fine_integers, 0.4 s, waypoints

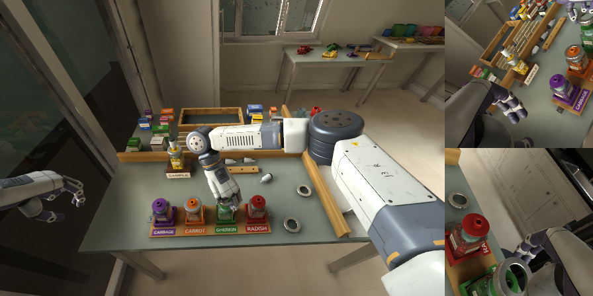R 423 -32 158, -1 -1 -100, -82 -57 1, 52, tips 15 11 124, 24 77 125, 7 78 126, -11 43 56, -22 42 51. L 331 350 302, 0 0 -100, -87 50 0, 26, tips 15 -26 124, 23 -67 125, 6 -67 125, -10 -40 66, -21 -39 60. Base. Camera 131 -2 698, 70 -3 -72, -4 -100 0
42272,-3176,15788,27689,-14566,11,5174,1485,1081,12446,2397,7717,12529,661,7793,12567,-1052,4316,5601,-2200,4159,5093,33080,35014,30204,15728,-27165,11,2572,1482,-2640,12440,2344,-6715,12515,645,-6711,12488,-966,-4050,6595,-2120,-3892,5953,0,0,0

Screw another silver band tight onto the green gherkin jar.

42354,-2608,14251,27836,-14550,79,3540,1841,5368,11199,2206,5619,12046,562,5600,11871,-1074,4347,5588,-2138,4090,5117,33079,34939,30258,15732,-27167,20,2586,1545,-2626,12385,2346,-6734,12520,643,-6729,12494,-968,-4059,6589,-2141,-3927,5924,1,12,-4
